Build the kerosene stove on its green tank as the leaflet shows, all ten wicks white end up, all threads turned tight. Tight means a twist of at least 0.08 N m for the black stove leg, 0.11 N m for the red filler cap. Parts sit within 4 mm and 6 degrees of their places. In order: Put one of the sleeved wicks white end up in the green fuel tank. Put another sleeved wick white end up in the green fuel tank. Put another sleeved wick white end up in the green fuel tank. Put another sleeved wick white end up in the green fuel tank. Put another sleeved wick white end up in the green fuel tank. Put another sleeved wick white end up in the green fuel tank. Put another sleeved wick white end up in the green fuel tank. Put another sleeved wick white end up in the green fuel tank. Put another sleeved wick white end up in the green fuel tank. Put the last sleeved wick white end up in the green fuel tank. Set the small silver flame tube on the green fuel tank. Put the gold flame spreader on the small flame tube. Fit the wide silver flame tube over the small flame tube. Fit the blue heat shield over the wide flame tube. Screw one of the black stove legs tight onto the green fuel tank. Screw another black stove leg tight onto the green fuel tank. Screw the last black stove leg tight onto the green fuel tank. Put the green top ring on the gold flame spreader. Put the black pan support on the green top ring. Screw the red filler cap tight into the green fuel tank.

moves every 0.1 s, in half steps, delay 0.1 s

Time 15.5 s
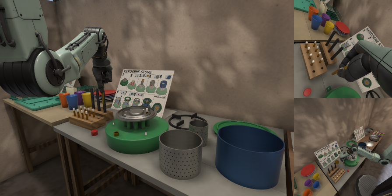C514 R447532450499600501496499600000t519543648i522566650m508553576r486551568e441502340

R580496439
R581496441
R580496439
R580498439
R580498439
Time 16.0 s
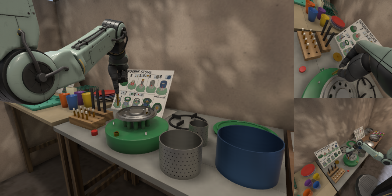C514 R469531434499600501496499600000t519543648i522566650m508554576r486551568e442503331

R581496441
R581498441
R577500441
R570502445
R548512463t503510497
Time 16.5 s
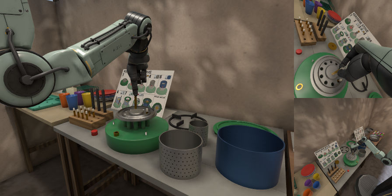C514 R490530418499600501496499600000t519543648i522566650m508554576r486551568e442503329

R525522483
R509518495
hold
hold
hold
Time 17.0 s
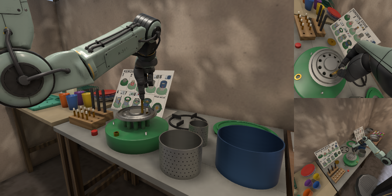C514 R495533414499600500496500600000t520543648i522566650m508554576r486551568e442503328

R502510499
R501522497
R501532497
R500538500
R499544498
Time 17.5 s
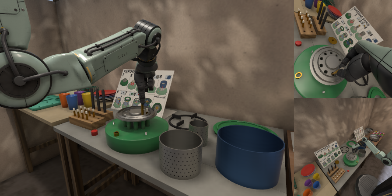C514 R496537414499600500496500600000t520543648i522566650m508554576r486551568e441503328

R498546497
R499540498
R499530498
R499516498
hold
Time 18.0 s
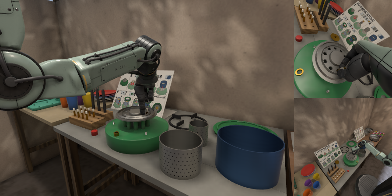C514 R495549413499600500496500600000t520543648i522566650m508554576r486551568e439503326

hold
Rt503507498i501492497
R500498500t501502499i500497499
Rt500499500i500501500
R500498500
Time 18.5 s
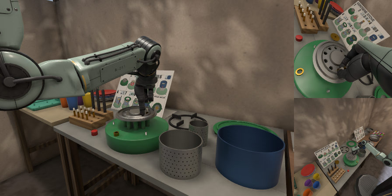C514 R495549413500600500496500600000t520542648i522567650m508554576r486551568e439503325

R500496500i500501500
R500492500t500499500
R500480500t500497500i500503500
R497468502t500493500i499509499m500499503r500499503
R478458514500502500500t500491500i499511499m500497505r500498507
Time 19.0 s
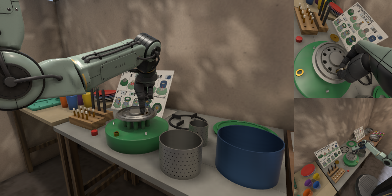C514 R495546413500600500496500600002t520540649i522568651m508554576r486551568e439503326

R455458525500504500500t500490500i498512500m500499509r500497508
R434482538500504500500m500501506r500498507
R421508546500504500500t500498500m500500504r500499505
R415520550500506500500m500500503
R414524551501506502500r500500502
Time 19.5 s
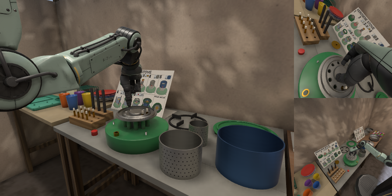C514 R479541422500600499500501600019t520529649i520583650m508552585r486548578e438503324

R415524550503506501500m500500503
R414522548503506501500
R413522549503506501500m500501502
R414522551503506501500
R415522550501504502500
